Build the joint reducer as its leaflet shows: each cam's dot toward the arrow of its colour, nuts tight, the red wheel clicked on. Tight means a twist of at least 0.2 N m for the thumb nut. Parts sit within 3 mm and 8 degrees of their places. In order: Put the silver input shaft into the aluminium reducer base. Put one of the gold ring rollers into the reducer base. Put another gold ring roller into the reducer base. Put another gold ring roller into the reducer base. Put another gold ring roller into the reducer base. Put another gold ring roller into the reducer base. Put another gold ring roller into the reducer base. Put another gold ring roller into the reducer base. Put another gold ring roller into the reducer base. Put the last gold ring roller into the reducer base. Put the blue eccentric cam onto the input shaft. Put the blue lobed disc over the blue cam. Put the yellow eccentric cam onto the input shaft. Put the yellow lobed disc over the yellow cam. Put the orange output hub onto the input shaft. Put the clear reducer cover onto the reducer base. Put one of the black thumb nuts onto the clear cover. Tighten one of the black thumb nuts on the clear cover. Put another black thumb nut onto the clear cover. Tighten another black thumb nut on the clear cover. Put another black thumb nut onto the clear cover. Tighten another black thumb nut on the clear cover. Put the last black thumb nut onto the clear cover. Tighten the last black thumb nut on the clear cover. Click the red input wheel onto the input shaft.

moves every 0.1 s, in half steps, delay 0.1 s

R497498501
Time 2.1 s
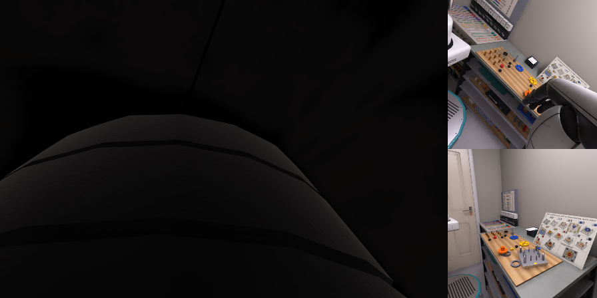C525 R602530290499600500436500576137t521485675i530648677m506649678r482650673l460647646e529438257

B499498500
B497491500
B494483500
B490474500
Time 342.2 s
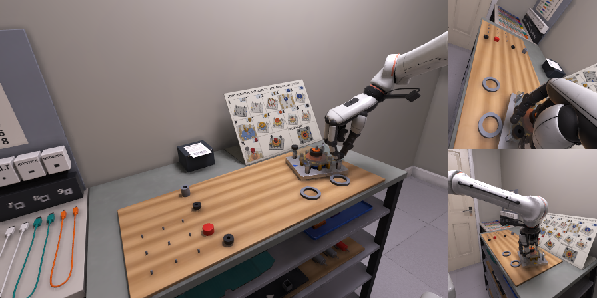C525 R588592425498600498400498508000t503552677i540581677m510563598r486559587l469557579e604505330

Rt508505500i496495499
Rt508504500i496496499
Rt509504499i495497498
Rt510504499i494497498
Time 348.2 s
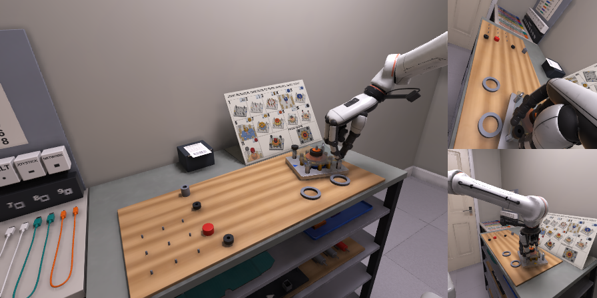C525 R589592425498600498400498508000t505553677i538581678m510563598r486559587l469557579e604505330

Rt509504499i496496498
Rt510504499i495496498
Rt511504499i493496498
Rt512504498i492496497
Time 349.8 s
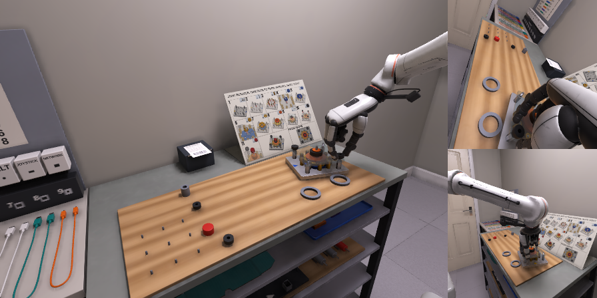C525 R589592425498600498400498508006t504548677i540586678m510563598r486559587l469557579e604505330

Rt507510499i495490498
Rt509506499i495493498
R499498497
Rt508504499i495496498
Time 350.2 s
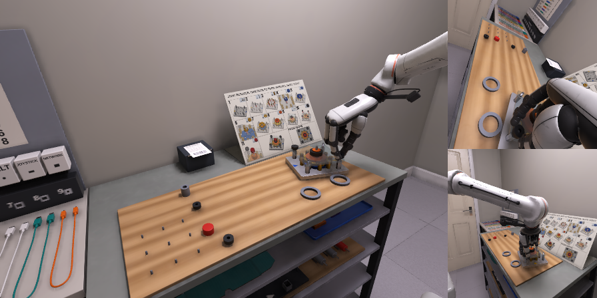C525 R589592425498600498400498508000t506553677i538580678m510563598r486559587l469557579e604505330

Rt509504499i495496498
Rt510504499i493497498
Rt511505499i493496498
Rt512506498i493495498
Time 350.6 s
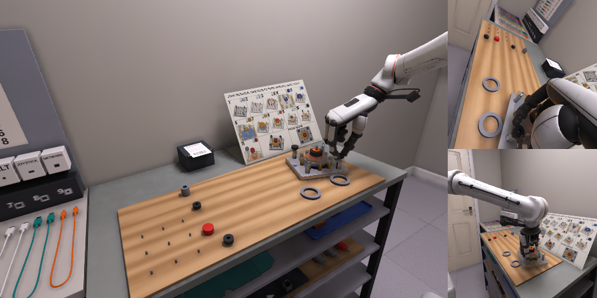C525 R588592425498600498400498508004t510549677i532584678m510563598r486559587l469557579e604505330

Rt512507498i494494498
Rt511508497i495493497
Rt506500499i496501499
Rt504498500i498503500
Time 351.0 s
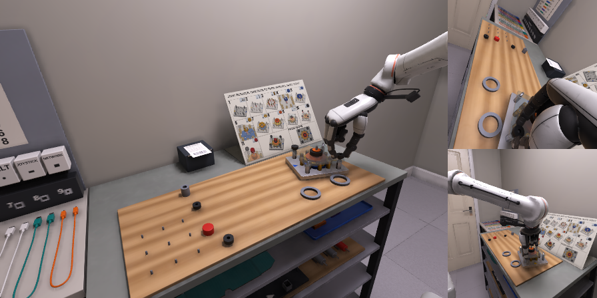C525 R588592425498600498400498508009t519546677i524587678m510563598r486559587l469557579e604505330

Rt502496500i499505500
Rt499497500i502504500
Rt491499500i508501500
Rt485504500i514496500
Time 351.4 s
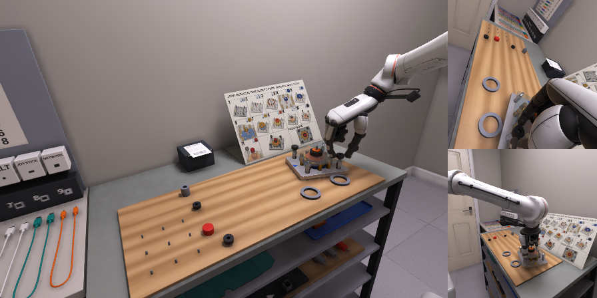C525 R588592425498600498400498508015t521542677i524592678m510563598r486559587l469557579e604505330

Rt483508500i515492500
Rt489509500i510492500
Rt498509499i503492499
Rt505510499i497491498
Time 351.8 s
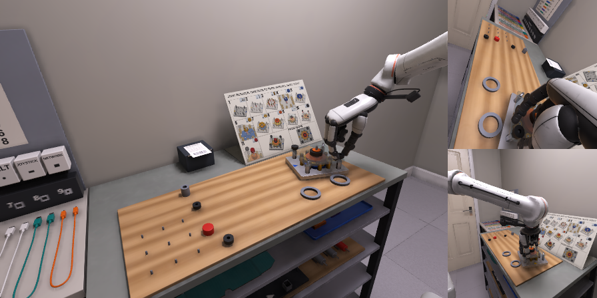C525 R588592425498600498400498508003t503549677i540584678m510563598r486559587l469557579e604505330

Rt508510499i495491498
Rt508505500i496495499
Ri496496499
Rt509504499i495496498
